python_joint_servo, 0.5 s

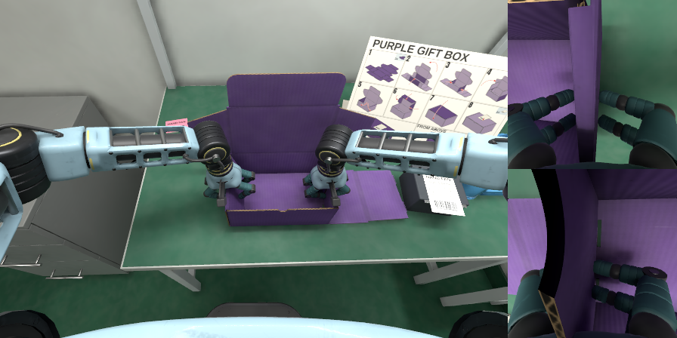R joints 73 40 -107 95 -112 71 150, 449 -200 13, 2 -14 -99, -4 99 -14, 0, tips 19 -7 109, 19 7 108, -19 5 106, -19 -10 106. L joints 72 29 -101 95 -106 65 161, 436 60 35, 1 -12 -99, -3 99 -12, 26, tips 19 15 109, 19 -28 112, -19 -28 112, -19 15 109. Torso joints 755. Base. Head 0 57. Camera 124 0 641, 54 0 -84, 0 -100 0
right.servo_j([1.282, 0.698, -1.860, 1.655, -1.947, 1.240, 2.623])
right.gripper.move(0.000)
right.move_thumb(0.019, -0.007, 0.109)
right.move_index(0.019, 0.007, 0.108)
right.move_middle(-0.019, 0.005, 0.106)
right.move_ring(-0.019, -0.010, 0.106)
left.servo_j([1.254, 0.510, -1.771, 1.649, -1.853, 1.136, 2.809])
left.gripper.move(0.026)
left.move_thumb(0.019, 0.015, 0.109)
left.move_index(0.019, -0.028, 0.112)
left.move_middle(-0.019, -0.028, 0.112)
left.move_ring(-0.019, 0.015, 0.109)
torso.move(0.755)
base.move(0.000, 0.000, 0.000)
head.move(0.002, 0.996)

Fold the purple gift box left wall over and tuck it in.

right.servo_j([1.281, 0.698, -1.860, 1.652, -1.946, 1.239, 2.621])
right.move_thumb(0.019, -0.003, 0.107)
right.move_index(0.019, 0.000, 0.102)
right.move_middle(-0.019, 0.002, 0.104)
right.move_ring(-0.019, -0.005, 0.104)
left.servo_j([1.248, 0.514, -1.770, 1.645, -1.852, 1.125, 2.801])
left.gripper.move(0.010)
left.move_thumb(0.019, 0.006, 0.106)
left.move_index(0.019, -0.016, 0.107)
left.move_middle(-0.019, -0.016, 0.107)
left.move_ring(-0.019, 0.004, 0.103)
